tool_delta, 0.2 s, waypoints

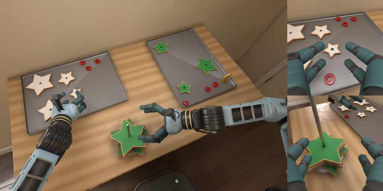R 23 548 166, -90 44 5, 5 1 100, 90, tips 19 -53 131, 19 53 131, -19 54 131, -19 -54 131. L -264 578 276, -14 50 86, 99 0 16, 36, tips 19 26 131, 19 -26 131, -19 -26 131, -19 26 131. Base. Camera 668, 3 89 45, 100 -4 0

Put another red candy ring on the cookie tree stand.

R494613472454496522501t500500500i500500500m500500500r500499500 L470488486509500494499t500500500i500499500m500500499r500499499 B500500500
